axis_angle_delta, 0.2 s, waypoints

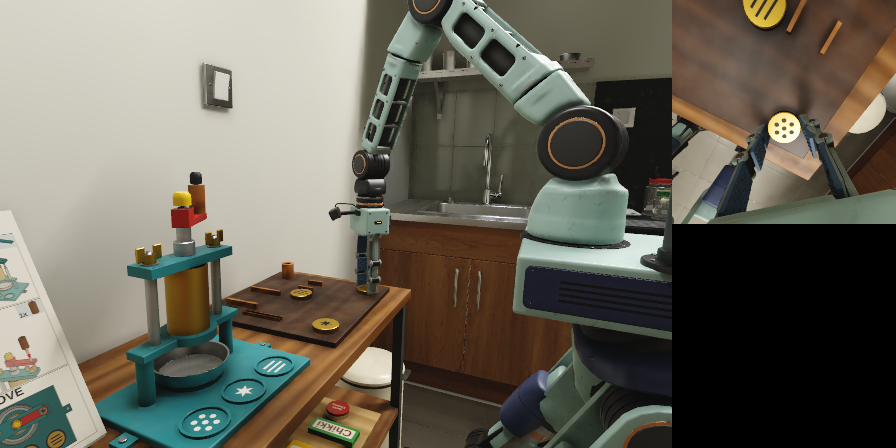R 436 -146 38, 1 0 -100, 74 -67 1, 50. Base. Camera 78 727 339, 45 -88 -17, -89 -46 1

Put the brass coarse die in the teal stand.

position: 0.0 0.1 0.4; rotation: 0.30 0.18 0.94 0.1; gripper: 4.0
base: 0.0 0.0 0.0
